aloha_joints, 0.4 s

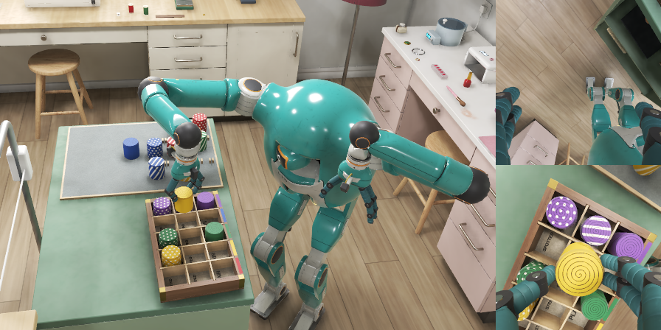R joints 117 68 -70 106 -77 104 78, 480 -199 153, -5 -13 -99, -98 22 2, 47, tips 0 -32 145, 12 32 146, -12 32 147. L joints 117 94 -49 130 -53 106 -18, 330 251 247, -1 0 -100, 0 -100 0, 126, tips 0 75 145, 12 -74 147, -12 -74 147. Torso joints 379. Base. Camera 1407 573 1242, -67 -40 -63, -55 83 6
[2.044, 1.644, -0.850, 2.274, -0.926, 1.853, -0.312, 1.00, 0.000, 0.075, 0.145, 0.012, -0.074, 0.147, -0.012, -0.074, 0.147, 2.036, 1.188, -1.222, 1.844, -1.348, 1.813, 1.353, 0.37, 0.000, -0.032, 0.145, 0.012, 0.032, 0.146, -0.012, 0.032, 0.147, 0.379, 0.000, 0.000, 0.000]

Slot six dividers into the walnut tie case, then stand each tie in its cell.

[2.040, 1.643, -0.835, 2.271, -0.921, 1.859, -0.309, 1.00, 0.000, 0.075, 0.145, 0.012, -0.074, 0.147, -0.012, -0.074, 0.147, 2.171, 0.902, -1.335, 1.625, -1.333, 1.768, 1.421, 0.26, 0.000, -0.017, 0.141, 0.012, 0.019, 0.143, -0.012, 0.018, 0.144, 0.378, 0.000, 0.000, 0.000]
